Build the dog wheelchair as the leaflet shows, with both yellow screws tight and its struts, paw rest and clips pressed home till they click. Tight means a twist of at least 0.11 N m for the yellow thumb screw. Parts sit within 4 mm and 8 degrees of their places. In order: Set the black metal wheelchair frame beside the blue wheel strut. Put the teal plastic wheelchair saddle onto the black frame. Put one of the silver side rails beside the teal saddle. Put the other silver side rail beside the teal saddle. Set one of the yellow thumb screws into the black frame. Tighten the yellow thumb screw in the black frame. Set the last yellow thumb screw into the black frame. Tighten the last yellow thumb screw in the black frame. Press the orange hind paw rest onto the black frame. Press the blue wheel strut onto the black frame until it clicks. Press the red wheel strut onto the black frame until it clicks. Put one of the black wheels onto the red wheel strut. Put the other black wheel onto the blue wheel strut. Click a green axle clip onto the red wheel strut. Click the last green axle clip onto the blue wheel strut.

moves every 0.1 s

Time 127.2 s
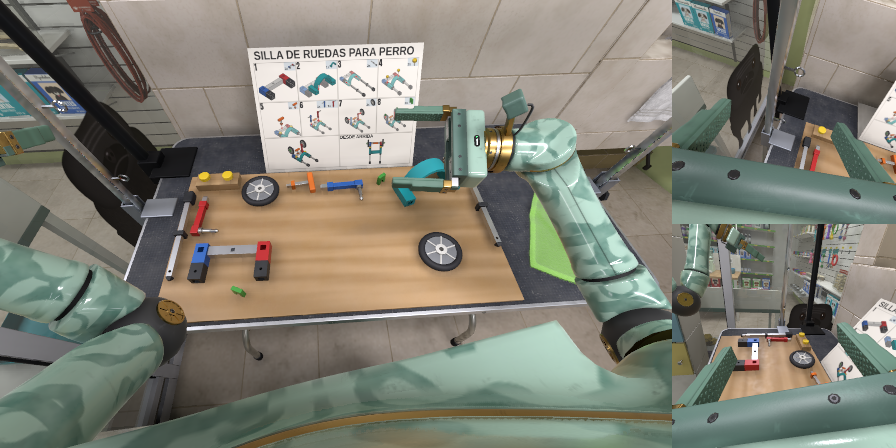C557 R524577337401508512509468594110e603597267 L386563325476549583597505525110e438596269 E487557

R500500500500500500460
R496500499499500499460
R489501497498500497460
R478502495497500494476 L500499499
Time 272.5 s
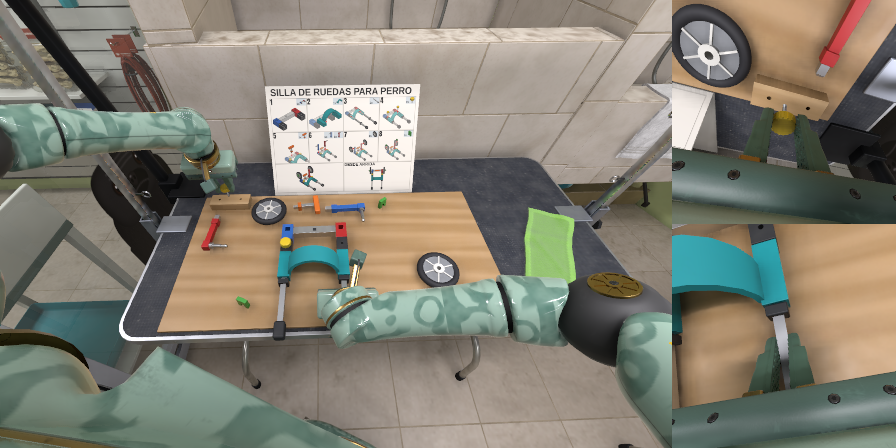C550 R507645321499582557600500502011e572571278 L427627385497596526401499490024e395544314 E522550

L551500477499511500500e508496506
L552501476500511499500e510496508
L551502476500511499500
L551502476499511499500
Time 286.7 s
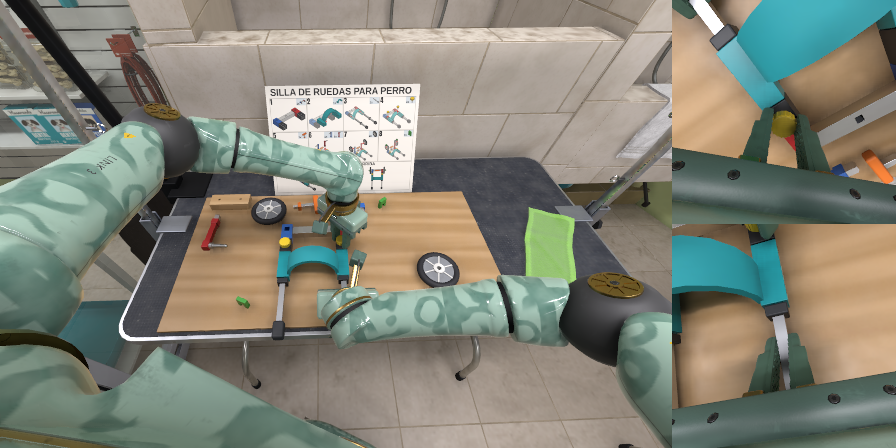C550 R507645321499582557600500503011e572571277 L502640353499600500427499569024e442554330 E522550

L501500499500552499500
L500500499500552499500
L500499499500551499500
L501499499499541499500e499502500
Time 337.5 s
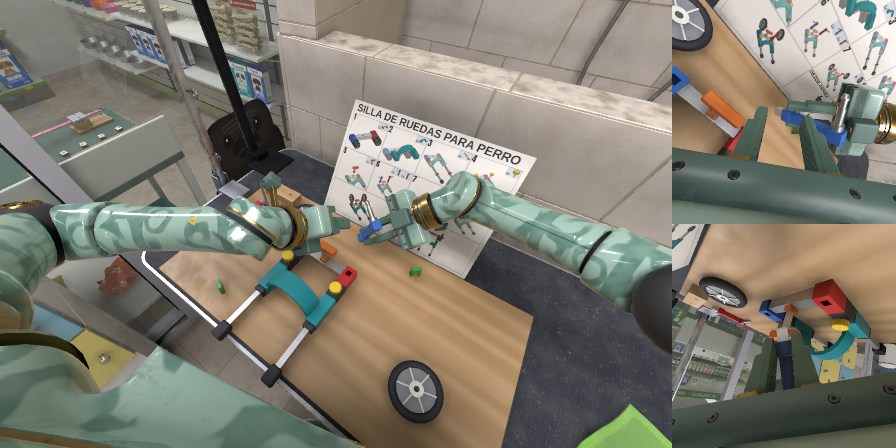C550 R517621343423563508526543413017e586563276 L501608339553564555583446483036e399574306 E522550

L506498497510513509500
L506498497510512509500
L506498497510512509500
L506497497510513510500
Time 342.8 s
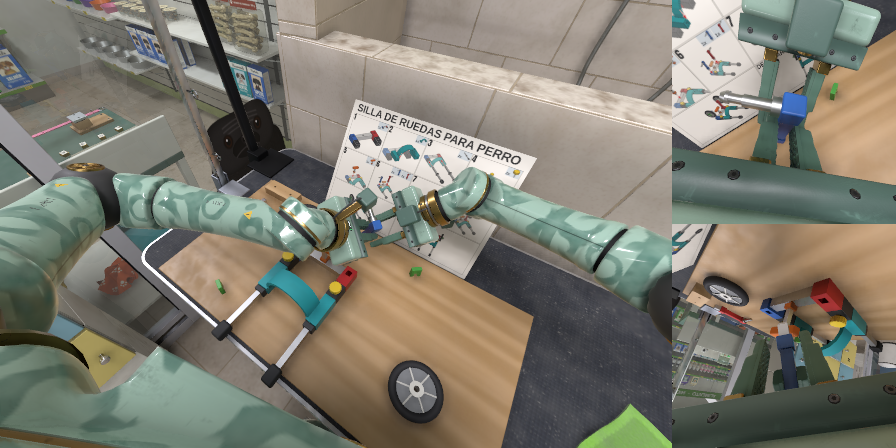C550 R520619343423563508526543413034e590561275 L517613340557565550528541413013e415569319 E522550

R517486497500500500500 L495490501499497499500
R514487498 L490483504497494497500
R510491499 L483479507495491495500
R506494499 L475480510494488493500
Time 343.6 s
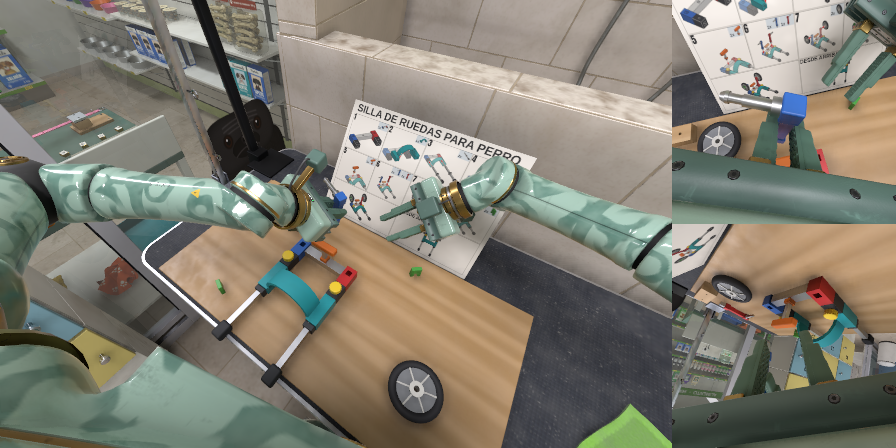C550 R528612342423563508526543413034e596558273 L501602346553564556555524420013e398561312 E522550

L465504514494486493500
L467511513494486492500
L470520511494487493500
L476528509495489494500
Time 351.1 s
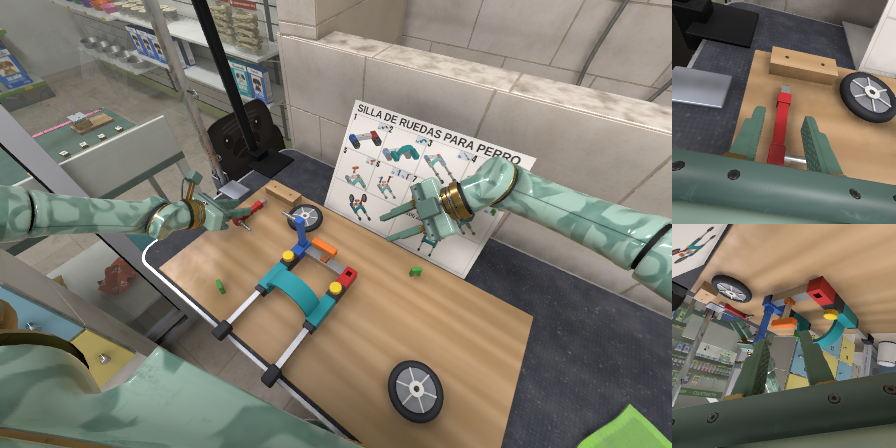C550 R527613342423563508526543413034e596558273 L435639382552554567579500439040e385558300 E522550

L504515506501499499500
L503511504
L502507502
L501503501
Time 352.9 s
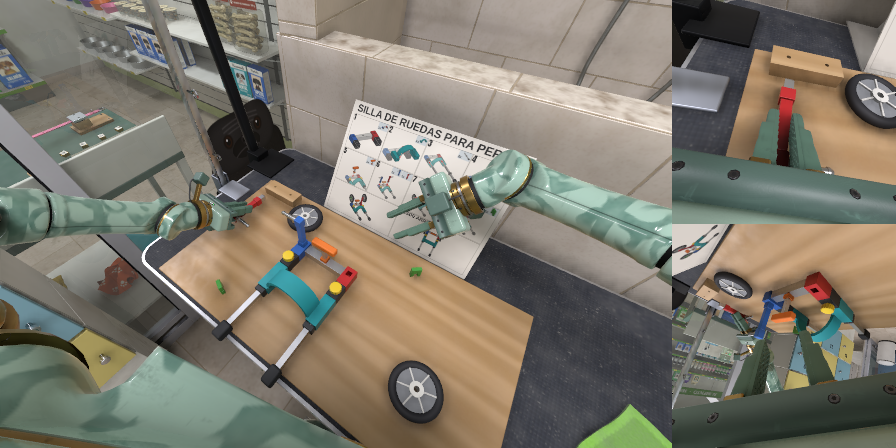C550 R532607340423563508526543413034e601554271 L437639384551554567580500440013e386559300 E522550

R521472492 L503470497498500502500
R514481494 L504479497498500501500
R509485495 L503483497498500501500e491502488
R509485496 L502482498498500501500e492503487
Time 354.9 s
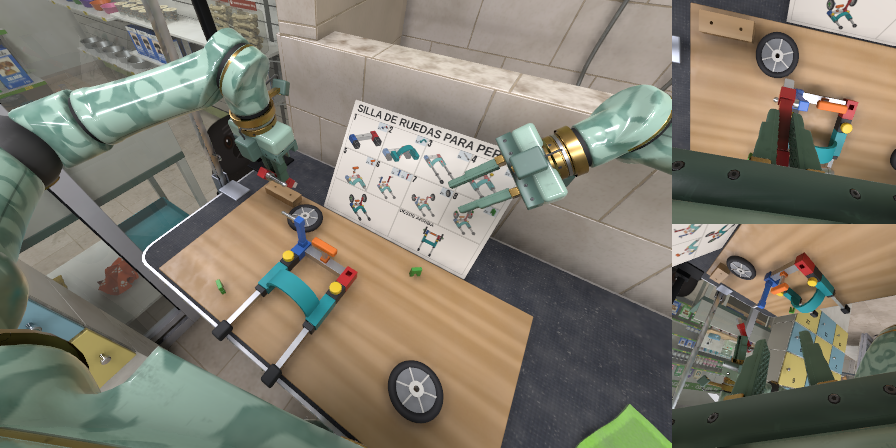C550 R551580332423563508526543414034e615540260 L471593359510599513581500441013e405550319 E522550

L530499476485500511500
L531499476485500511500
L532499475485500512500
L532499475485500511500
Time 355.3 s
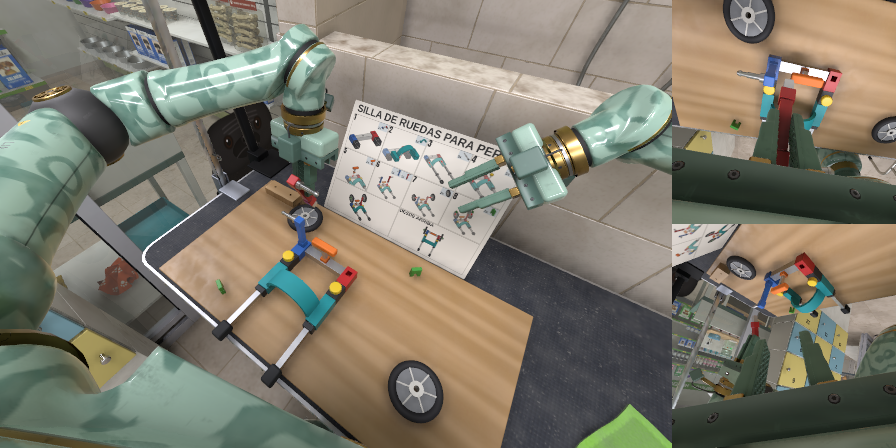C550 R551580332423563508526543414034e615540260 L486593347491599487581500441013e424547328 E522550

L532500475485500511500
L532503475486500511500
L530511477487500509500
L526521480489500508500
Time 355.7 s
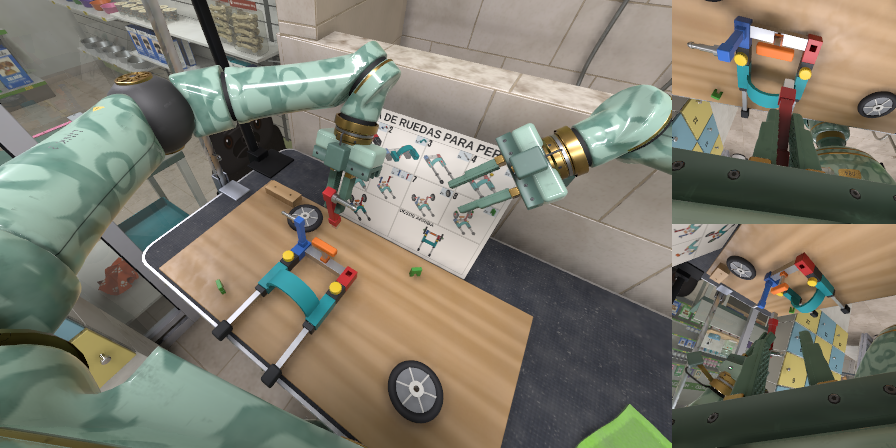C550 R551580332423563508526543414034e615540260 L500595337476591466581500441013e445545331 E522550

L520533484491500506500
L515542488494500504500
L508547493497500502500
L502545497499500501500
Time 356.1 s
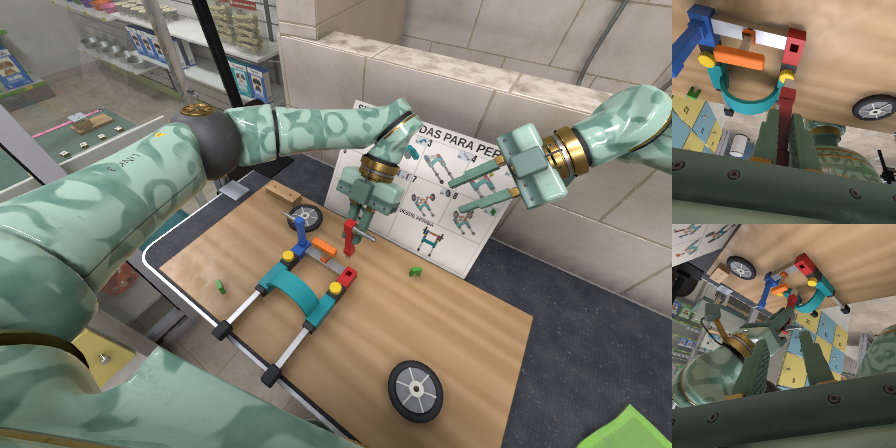C550 R551580332423563508526543414034e615540260 L507610332469585457581500441013e458555328 E522550

L499535499
L499522500
L500510501
L500503500
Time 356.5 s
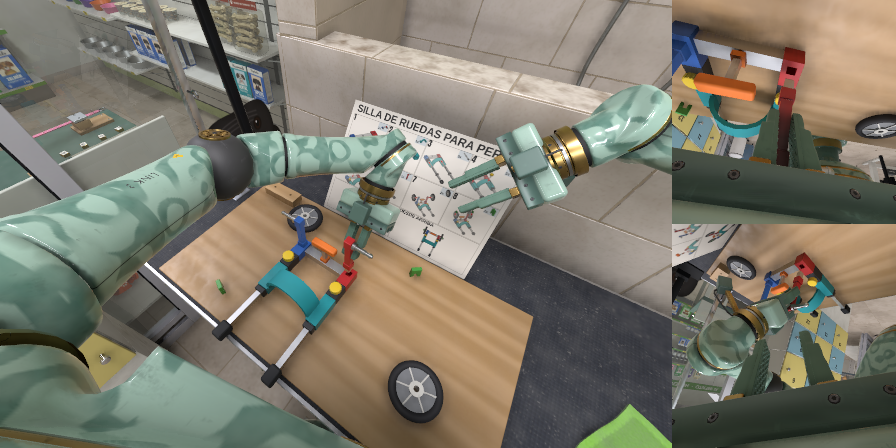C550 R551580332423563508526543414034e615540260 L507623332469585457581500442013e460561326 E522550

hold
hold
hold
L500501500
L500502500500499500500
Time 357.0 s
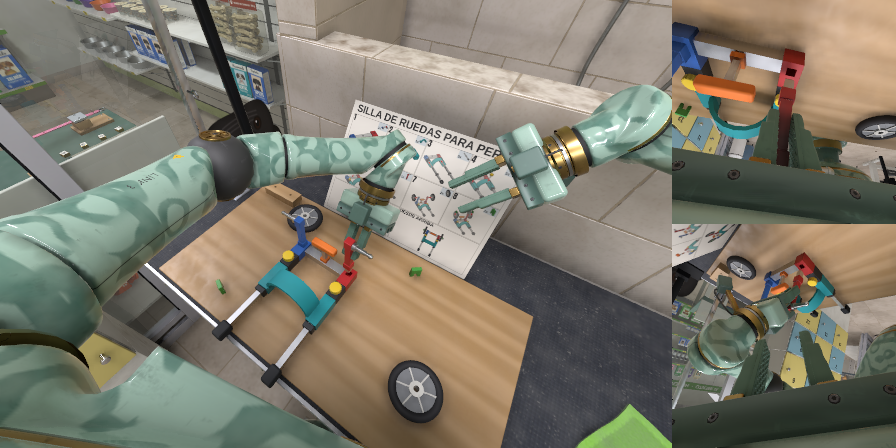C550 R551580332423563508526543414034e615540260 L507624332469585457581500442013e460561326 E522550

L501504500
L501504500
L501505500500500501500
L501505500
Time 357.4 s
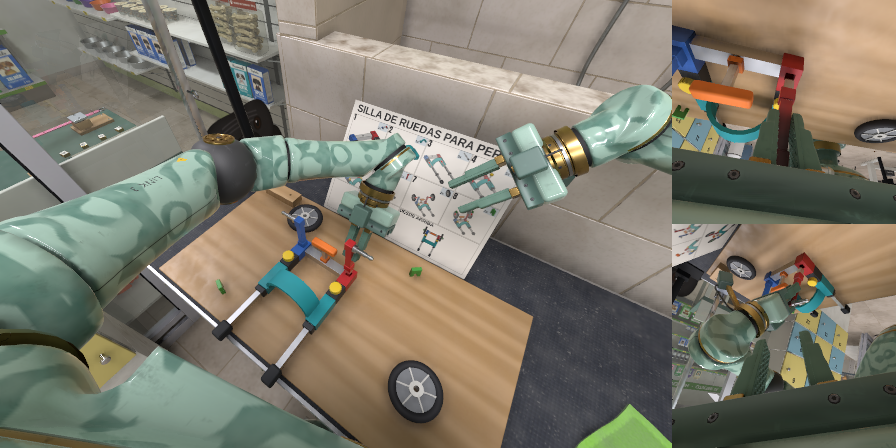C550 R551580332423563508526543414034e615540260 L507626333469585457582501442013e461562326 E522550

L500505500
L500504500
L500504499
L500505499
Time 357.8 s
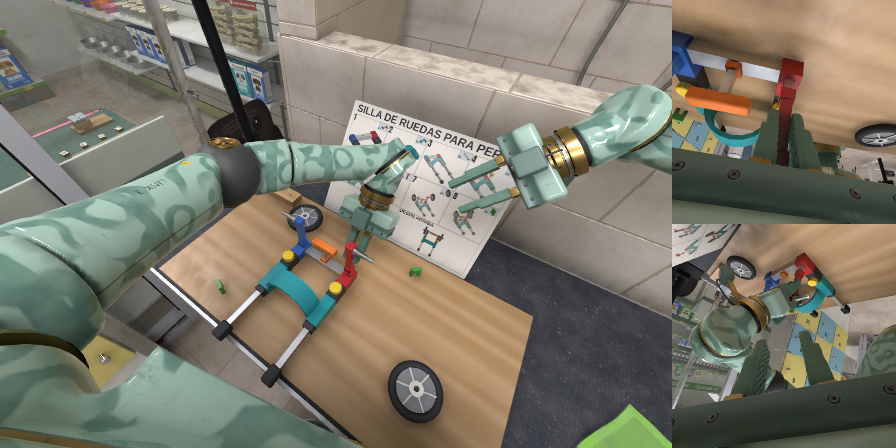C550 R551580332423563508526543414034e615540260 L507628333469585457582501442013e462563325 E522550

L500505499
L500505499
L500505500
L500505500
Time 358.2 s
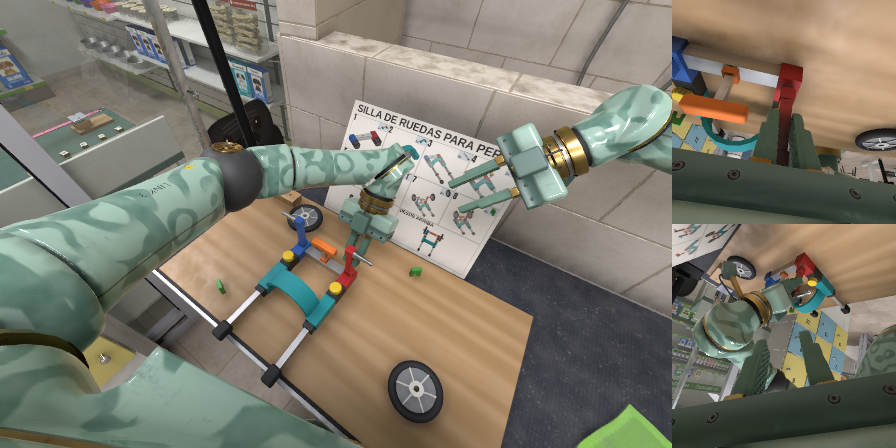C550 R551580332423563508526543414034e615540260 L507630333469585457582501442013e463564324 E522550

L500504500
L499504499
L499506499
L499508500
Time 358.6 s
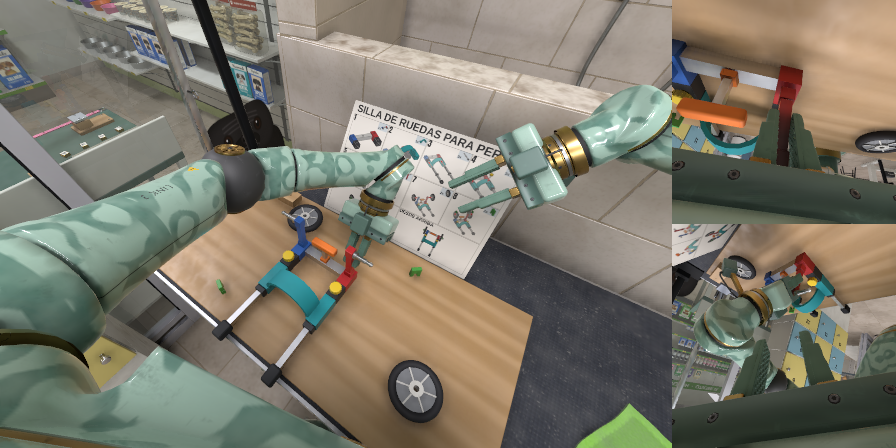C550 R551580333423563508526543414034e615540260 L507631333468584457582501442013e464565324 E522550

R500500500 L499510500
L499512499500500499500
L500500500500500500500
hold
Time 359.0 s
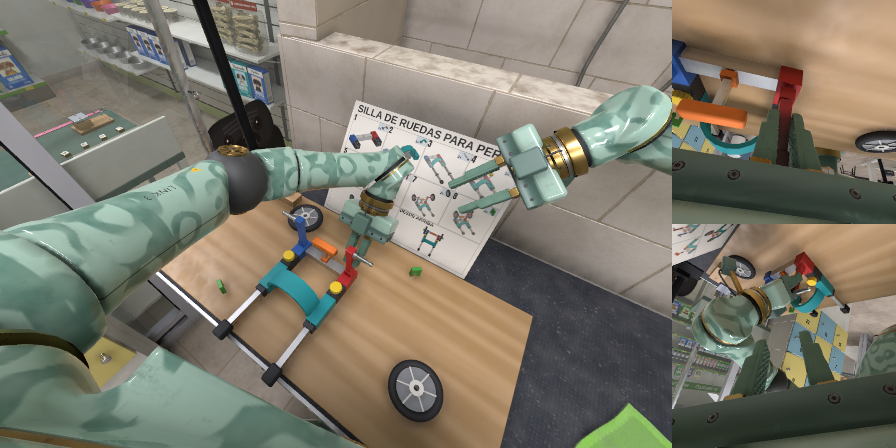C550 R551581332423563508526543414034e615540260 L507632333468584456582501442013e464565324 E522550

hold
hold
hold
hold
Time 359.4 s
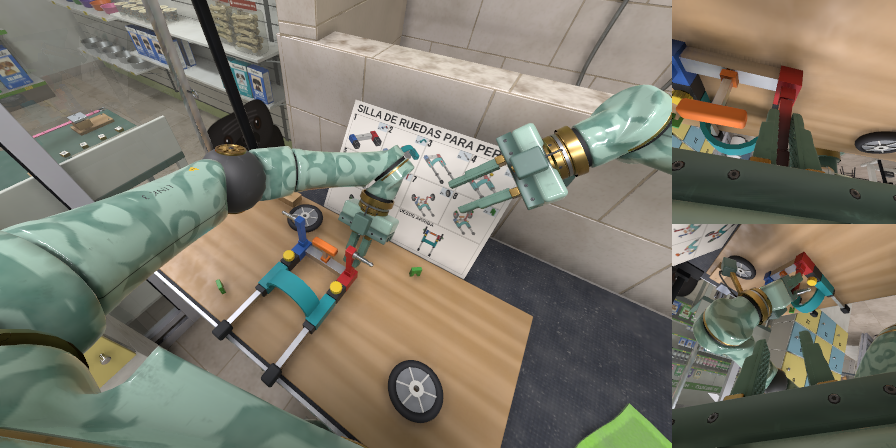C550 R551580332423563508526543414034e615540260 L507632333469584457582501443013e464565324 E522550

R499502498502498500540 L499500499500500499515
R498504495505496500540 L499499499
R497506491509493500540 L500495501500500500500
R497509487512490500536 L503488504
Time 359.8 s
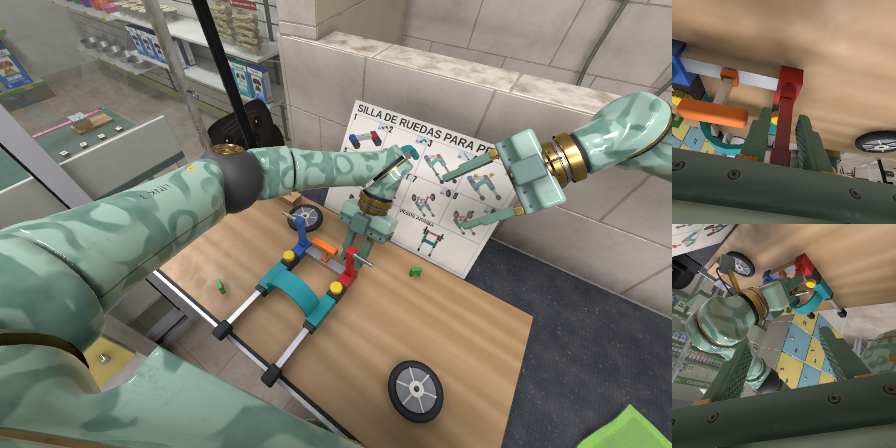C550 R550582330423563508531549419082e616541258 L507631333469585457582500442028e463564324 E522550

R498511485513488500500 L506480508500501500500
R497512485514488500500 L507474511500502499500
R496511485514488500500 L506472514501504495500
R496511485514487500500 L505474516501506492500
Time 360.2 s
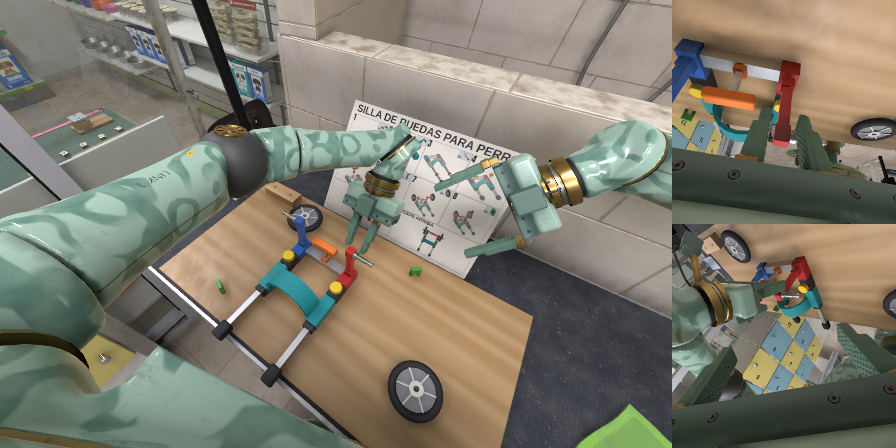C550 R549587325422562507543562435110e619545254 L510622337469585458581499441028e465558326 E522550

R496511485515487500500 L502479517501509489500
R496512485514487500500 L500484516502511487500
R496512485514488500500 L498489515503512485500
R496512485514488500500 L496493514502512485500
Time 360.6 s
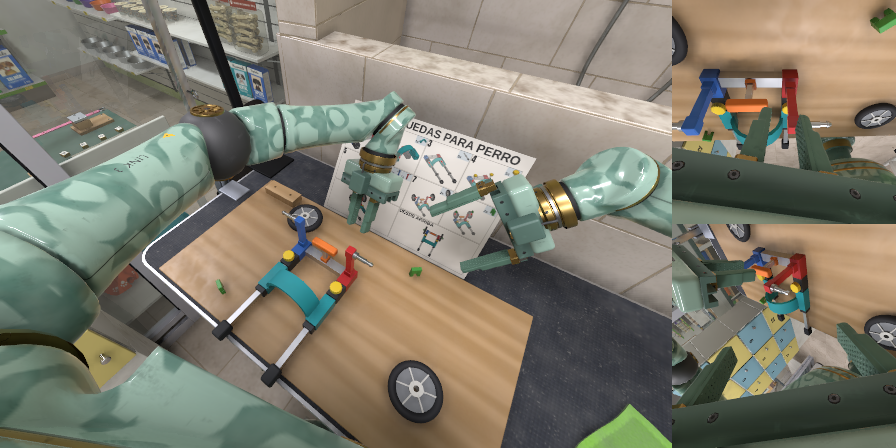C550 R547593318421560505554575462110e621550251 L510614345481592465568486428028e459553328 E522550

R496512484514487500500 L494495513502512485500
R497511485515487500500 L494496511502512485500
R497512485515488501500 L493497509502511485500
R496512484514488501500 L492497507502511485500
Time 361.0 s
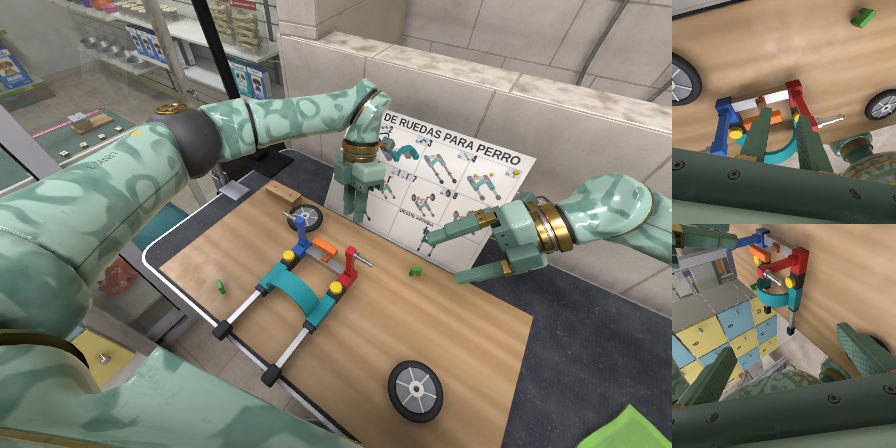C550 R546598312420559504559580491110e623554247 L508612350496595470550475417028e448554329 E522550

R496512484514488500500 L491498504503512485500
R497512485514488500500 L490499501503512485500
R497511485514487500500 L489499500502512485500
R497511485514487500500 L488500499502512485500e471512493
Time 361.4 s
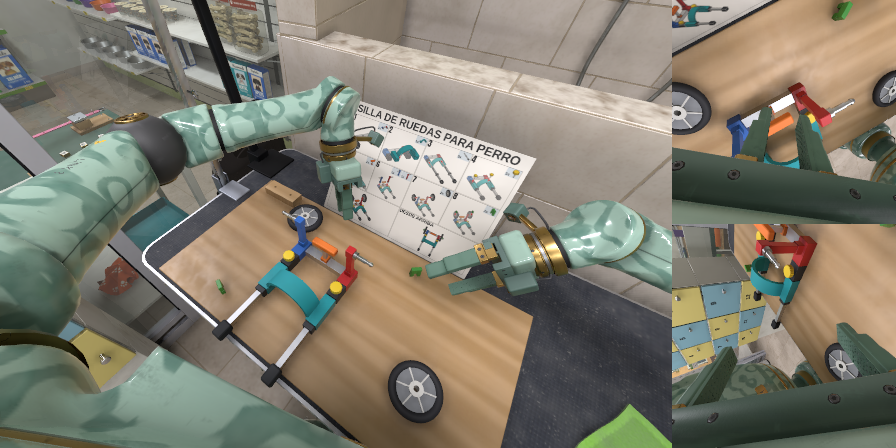C550 R545603306419559502559580515110e624557243 L504612351511596473530471409028e435557328 E522550

R496512485514488500500 L487499496502512485500
R496512485514488500500 L486499493502512486500
R496512484515488500500 L485499489502512486500
R497512485515488500500 L484499487502512485500
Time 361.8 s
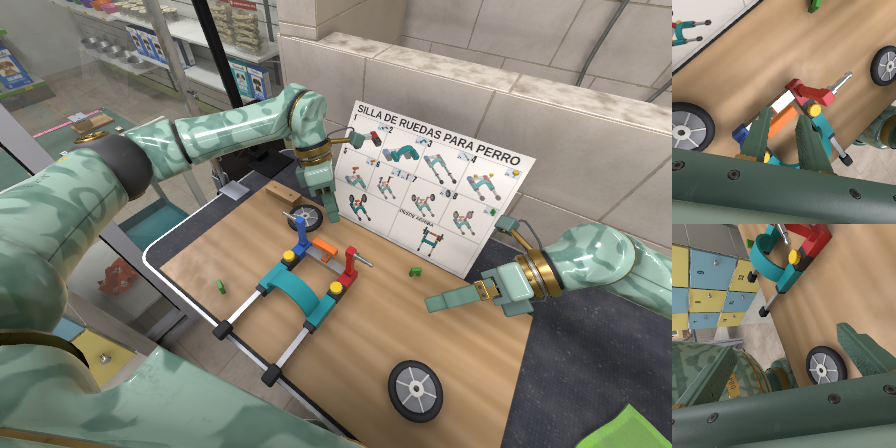C550 R543609299420559499552572546110e624561240 L498612348528592473503471404028e422561324 E522550

R497512485514487500500 L483498486502512485500
R497512485514487500500 L482499485502511485500
R497512484514488500500 L482500482502512485500
R497512485514488500500 L481501479502512485500
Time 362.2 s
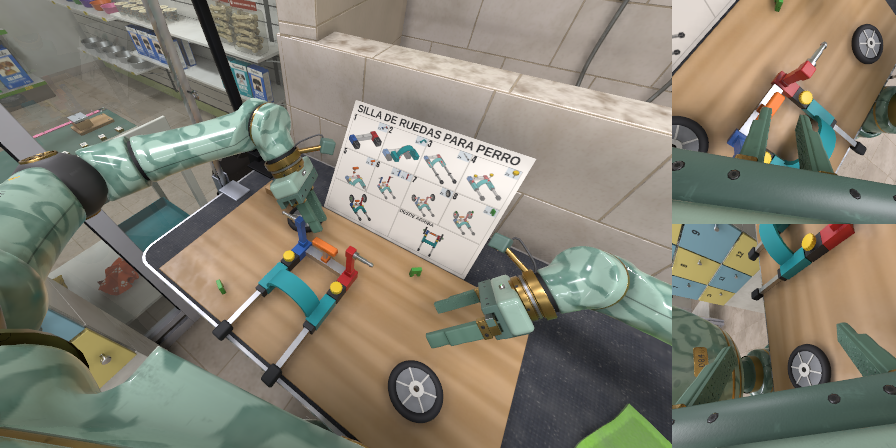C550 R542615292420560497541559569110e625564237 L490612342543585470480476405028e407564317 E522550

R497512485514488500500 L481501477501512485500
R496512485515488500500 L480502476501512486500
R497513485515488500500 L481503475502512486500
R497512485514487500500 L482505475502512485500
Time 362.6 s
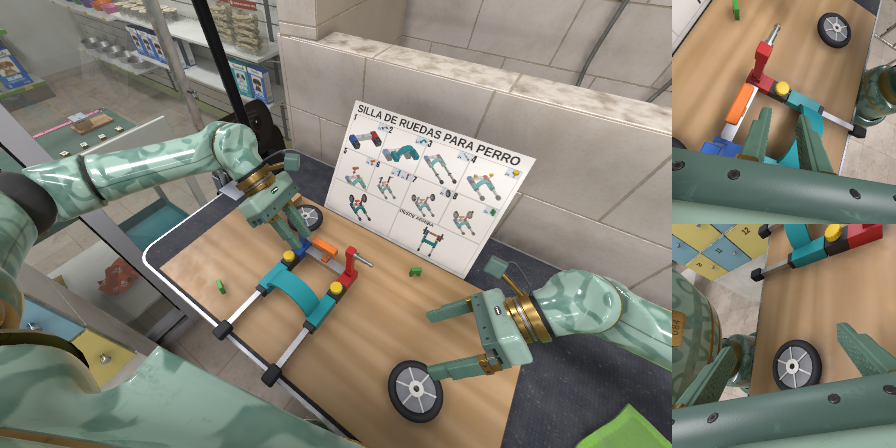C550 R540620286421561496527541587110e625566234 L482613331555576464459486410028e395564308 E522550

R497512485514487500500 L483508475501512486500
R497512485514488499500 L484509478501511487500
R497512485514488500500 L488508483501508490500
R497512485514488500500 L493506488501505493500
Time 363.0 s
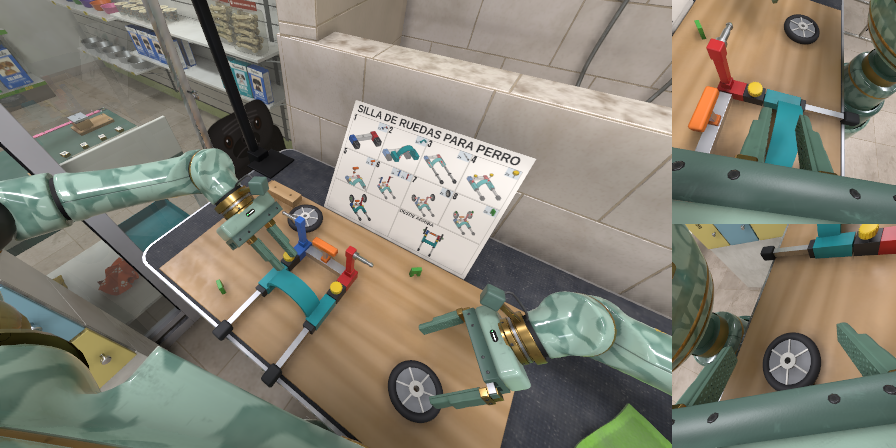C550 R539626280422563494509521597110e625568231 L476616322562565457444498417028e388563301 E522550

R497512486514488500500 L497503493
R497511487513489500500 L499500498500501499500
R498508490510492500500
R499505493506495500500
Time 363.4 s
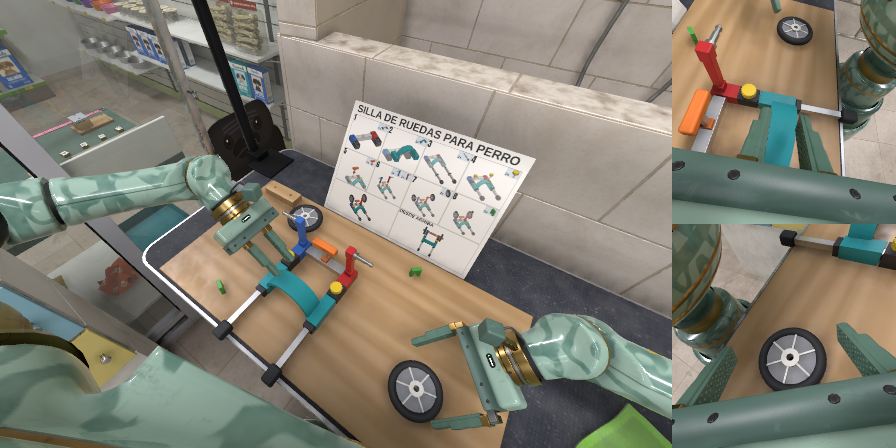C550 R538630275423564494495504600110e625570228 L475617321563564456442500418028e387563300 E522550

hold
hold
R500500500500500500500
hold
R499501500 L500500500500500500538
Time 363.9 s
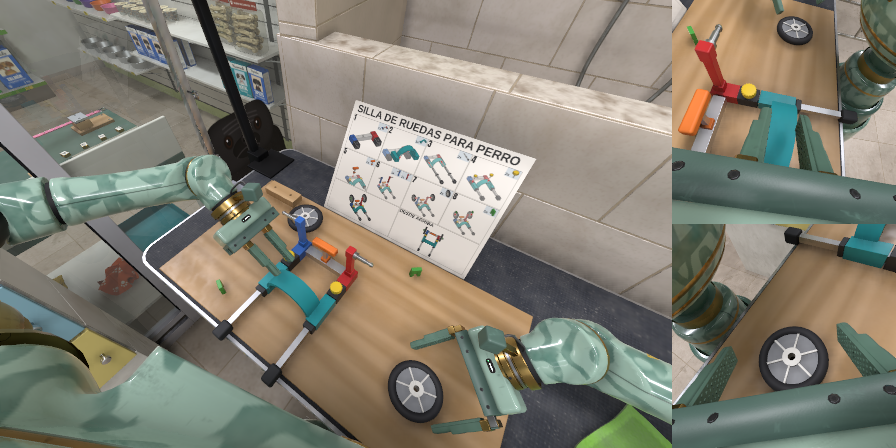C550 R538631273424564494492500600110e625570228 L475617321563564455442500418028e387563300 E522550

R499505500e499500504
R499512500 L500500499
R498519502 L501503498
R497524501 L501507497
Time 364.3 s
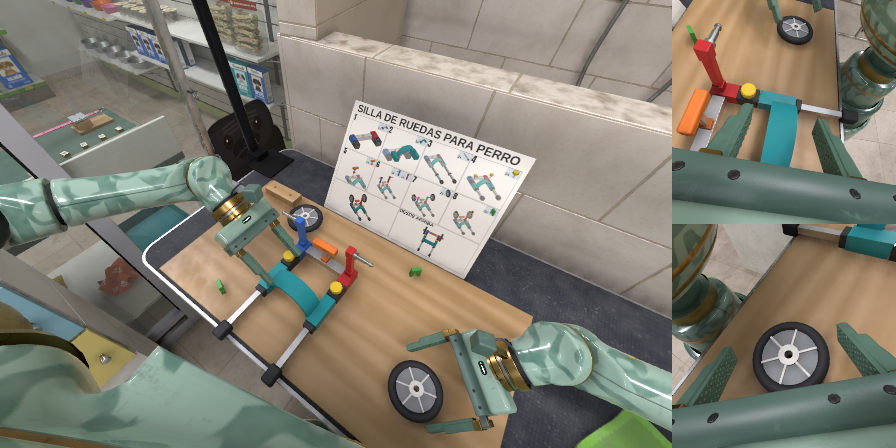C550 R537638274424564493491500600110e624572230 L475618320563564455442500418066e387563300 E522550

R498522501 L502516495500500501500
R499517500 L504523494
R500512500 L505523494
R500508500 L504519494501500501500
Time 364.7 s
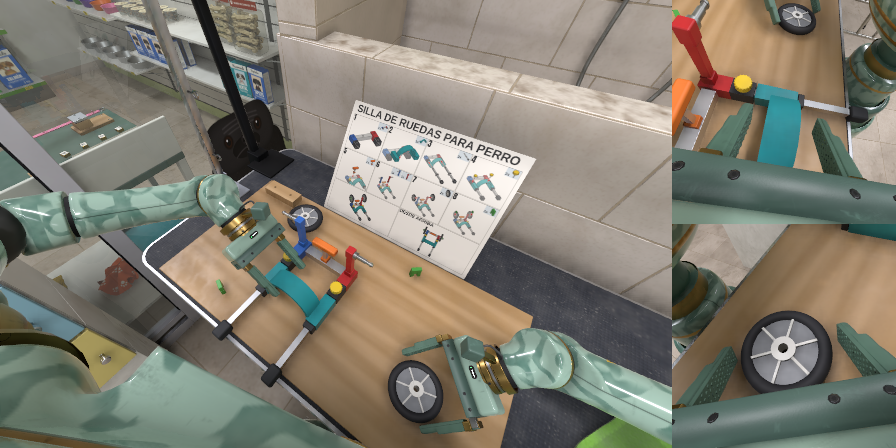C550 R537644274424564493492500600110e621576230 L476626318562564455442499419066e389567300 E522550

R500504500 L503514496
L502509497
hold
hold
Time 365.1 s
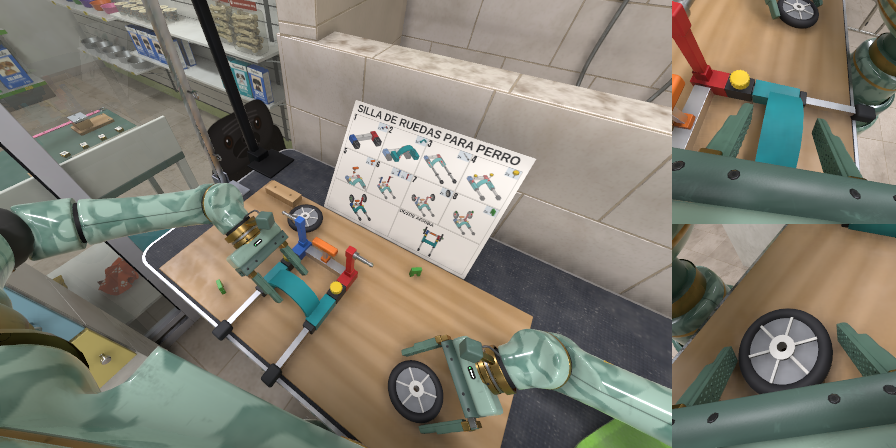C550 R537645274424564493492500600110e621577230 L478630317562565456442500419066e390569300 E522550

hold
R500499500500500500460 L500500500500500500460
R500499500500500500460 L500500500500500500460
R500500500500500500490 L500499500500500500460
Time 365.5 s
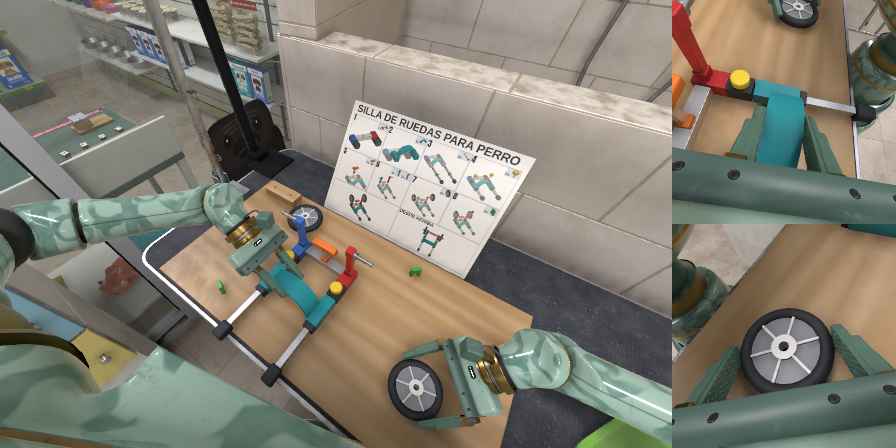C550 R537645274424564493492500600098e621577230 L478630317562565456442499419039e390569300 E522550

R500500500500500500490 L500499500500500500490
R500500500500500500490 L500499500500500500490
L500500499500500500490
hold
hold
L500499500
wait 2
R500494499
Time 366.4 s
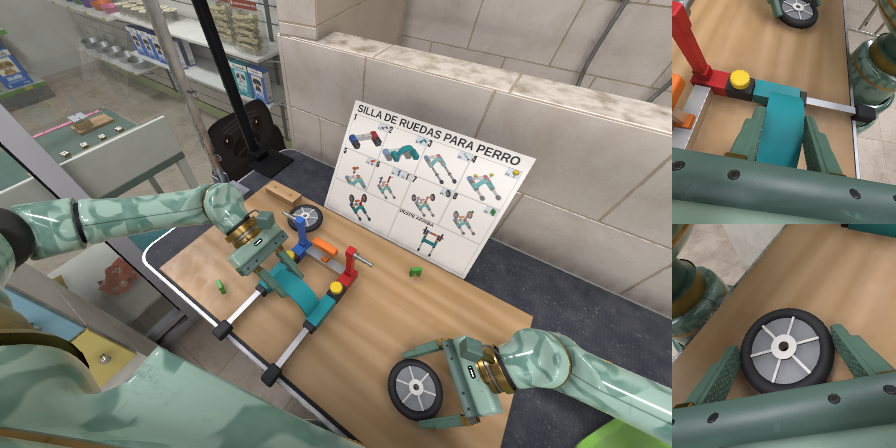C550 R537645274424564493492500600098e621577231 L478630317562565456442499419040e390569300 E522550

R500488499
R499483501498502500500
R499481503495504500500
R499483505491507500500
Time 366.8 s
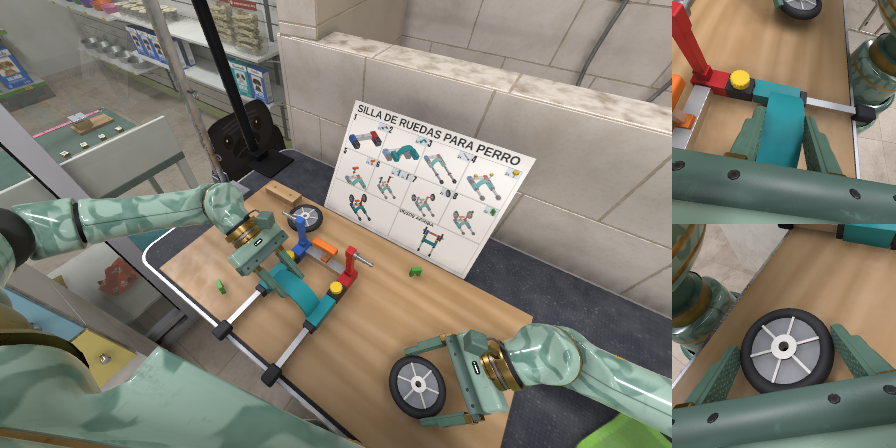C550 R536639275424564494495504600098e623574230 L478630317562565456442499419040e390569300 E522550

R499488507488510501500
R498492508486511501500
R499493508486512501500
R499493508486512500500
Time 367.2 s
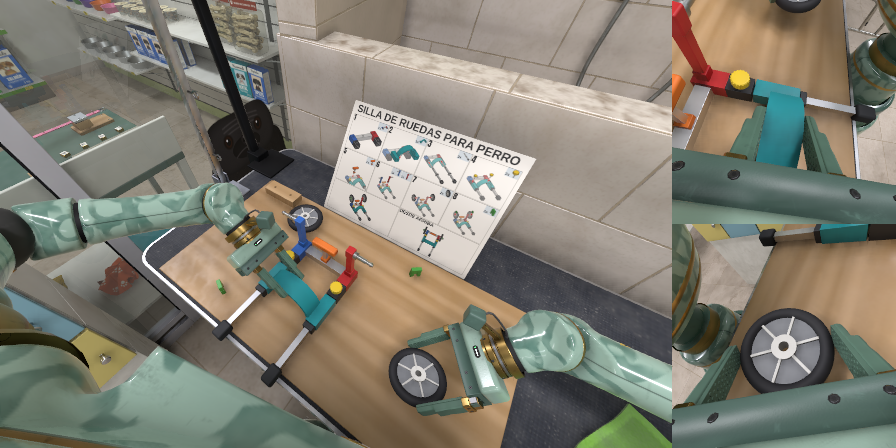C550 R536635278422562493508521597098e623573232 L478630317562565456442499419040e390569300 E522550

R499494508486512500500
R498494509486512501500
R498493509486512501500
R499493508486512501500
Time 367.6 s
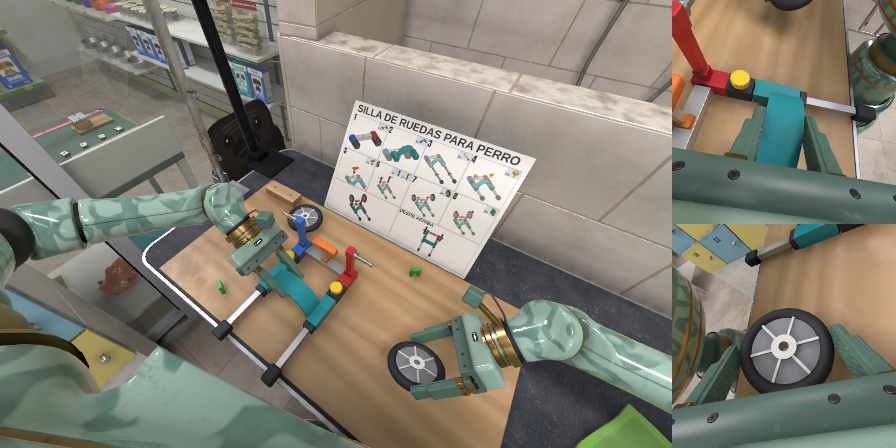C550 R535632282420560495527543586098e622573234 L478630317562565456442499419040e390569300 E522550

R499493508486512500500
R499494508486512500500
R499494509486512501500
R499494509486512501500
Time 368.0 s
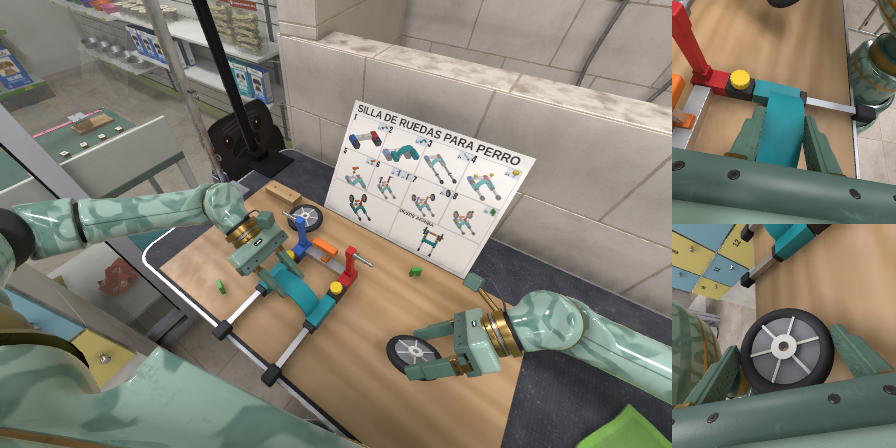C550 R535630286419558497541561568098e622572235 L478630317562565456442499419040e390569300 E522550

R499493508486512500500
R498493508486512500500
R498494508486512501500e500495506
R499494508486512501500
